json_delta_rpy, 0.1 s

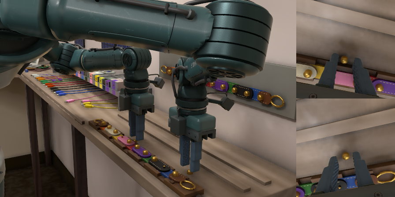R 410 -176 17, 0 0 -100, 1 -100 0, 26. L 393 48 18, -1 1 -100, 1 -100 -1, 26. Base. Camera -30 -771 359, 47 84 -25, 87 -49 0

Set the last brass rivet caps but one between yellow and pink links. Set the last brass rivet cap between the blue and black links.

{"right": {"position": {"x": -0.1, "y": -0.6, "z": -2.6}}, "left": {"position": {"x": -0.2, "y": 0.3, "z": -2.4}}}
